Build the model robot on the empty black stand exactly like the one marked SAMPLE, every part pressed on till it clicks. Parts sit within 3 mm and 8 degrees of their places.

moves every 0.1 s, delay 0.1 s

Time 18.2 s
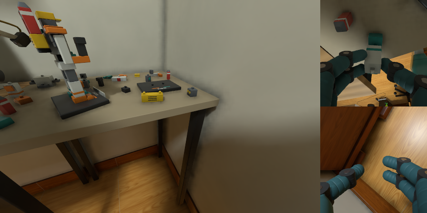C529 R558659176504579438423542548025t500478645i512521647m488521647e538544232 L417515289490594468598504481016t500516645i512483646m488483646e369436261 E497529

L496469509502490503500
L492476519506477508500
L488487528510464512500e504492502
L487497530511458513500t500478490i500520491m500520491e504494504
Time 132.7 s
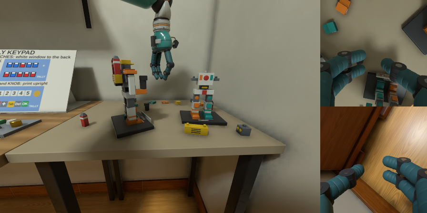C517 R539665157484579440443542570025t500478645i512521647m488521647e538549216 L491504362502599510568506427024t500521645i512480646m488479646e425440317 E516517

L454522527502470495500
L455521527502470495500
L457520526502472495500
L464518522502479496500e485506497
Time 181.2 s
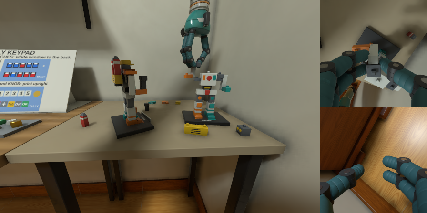C517 R539665157484579440443542571025t500478645i512521647m488521647e538549215 L525489348501600497583501556012t500516645i512486646m488486647e461426308 E516517

L493491484499454501500
L493496483499457501500e490480490
L495511487499469501500
L497524492499482501500
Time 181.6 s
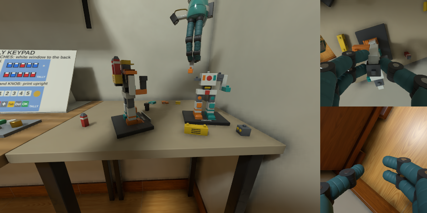C517 R539665157484579440443542571025t500478645i512521647m488521647e538549216 L522486341501600497531502595012t500516645i512486646m488486647e457419305 E516517

L498525498
L499518500500498500500
L500509500
hold
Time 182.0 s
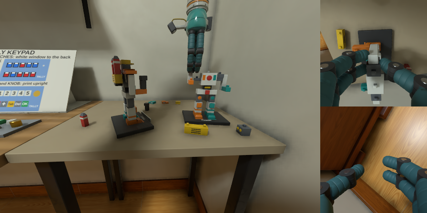C517 R539665157484579440443542570025t500478645i512521647m488521647e538549216 L521496340501600497521503598012t500516645i512486646m488486647e457421307 E516517

hold
hold
L502501500499501500500
L503503500499501499500
L503503500
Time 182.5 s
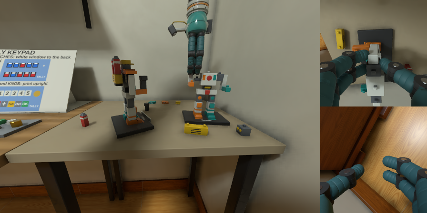C517 R539665157484579440443542571025t500478645i512521647m488521647e538549216 L522497340501600496522504597012t500516645i512486646m488486647e457421307 E516517

L502503500
L502504500499501500500
L501506500
L500507500500500499500
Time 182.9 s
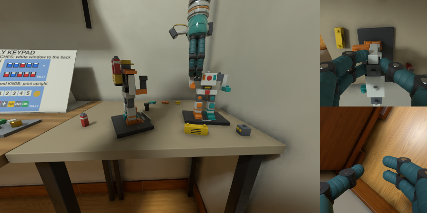C517 R539665157484579440443542571025t500478645i512521647m488521647e538549216 L522498340501600495523505597012t500516645i512486646m488486647e458422308 E516517

L499509500500500497500
L497513500500500494500
L496516500499500492500
L497517500499500495500i500517493m500520491
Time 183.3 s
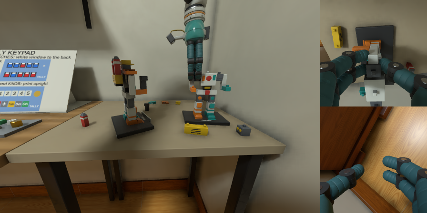C517 R539665157484579440443542571025t500478645i512521647m488521647e538549216 L522501340510599495523502597012t500516645i512487646m488486646e452423310 E516517

Lt500478489i500518492
L503505500500500505500t500476488i500519492m500520491
L504496499500500510500t500474487i500520492m500522491
L504496499t500473486i500521491m500523490
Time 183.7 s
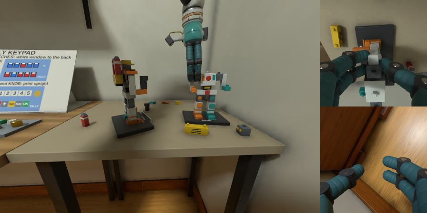C517 R539665157484579440443542570025t500478645i512521647m488521647e538549216 L522500340505600495523504597012t500516644i512487646m488486646e455423309 E516517

L502499500500500503500
Lt500475487i500520491m500522490
hold
L500500500
L500498500
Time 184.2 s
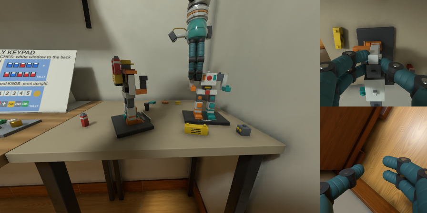C517 R539665157484579440443542571025t500478645i512521647m488521647e538549216 L522500340503600495522504597012t500516644i512487646m488486647e457423308 E516517

L500495500500500501500
hold
L501498500
hold
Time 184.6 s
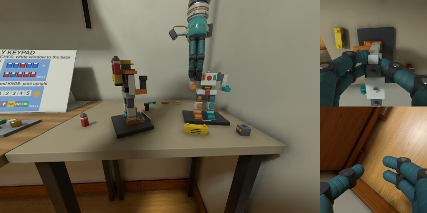C517 R539665157484579440443542571025t500478645i512521647m488521647e538549216 L522499340502600495522504597012t500516644i512487646m488486647e458423308 E516517

hold
L500498500
L500497500
L500497500
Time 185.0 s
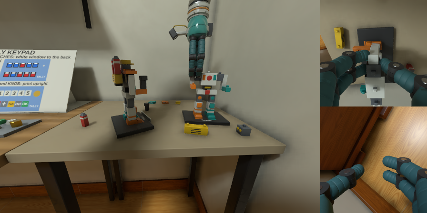C517 R539665157484579440443542571025t500478645i512521647m488521647e538549216 L522498340502600495522504597012t500516644i512487646m488486647e458423308 E516517

hold
hold
hold
L501501500500499503500
L501502500499498505500
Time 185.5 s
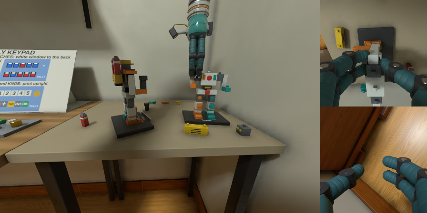C517 R539665157484579440443542571025t500478645i512521647m488521647e538549216 L522497340501600495522504597012t500516644i512487646m488486647e459423307 E516517

L501504500
L500505500
L499505500
L500505500500500501500
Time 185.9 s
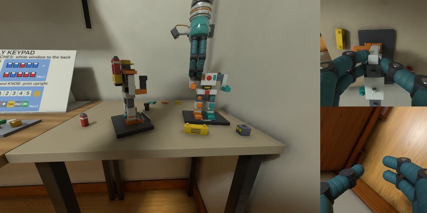C517 R539665157484579440443542571025t500478645i512521647m488521647e538549216 L523499340497600494520506598012t500516644i512487646m488486647e461424308 E516517

L500504500
hold
hold
Lt500487495i500510496m500512496
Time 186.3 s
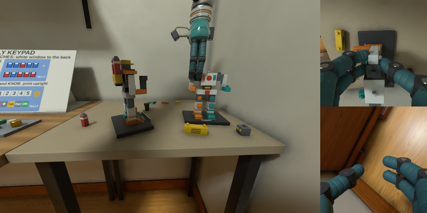C517 R539665157484579440443542571025t500478645i512521647m488521647e538549216 L522500340497600494520506598013t500516645i512487646m488486647e461424308 E516517

Lt500499500i500501500m500501500
Lt500501500i500499500m500499500
Lt500502500i500497500m500497500
Lt500503500i500496500m500497500
Li500497500
Lm500498500
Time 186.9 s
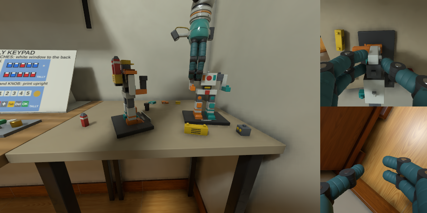C517 R539665157484579440443542570025t500478645i512521647m488521647e538549216 L522500340497600494520506598019t500520645i512483646m488483647e461425308 E516517

Li500497500m500497500
hold
Lt500501500
L500496500
L500488500
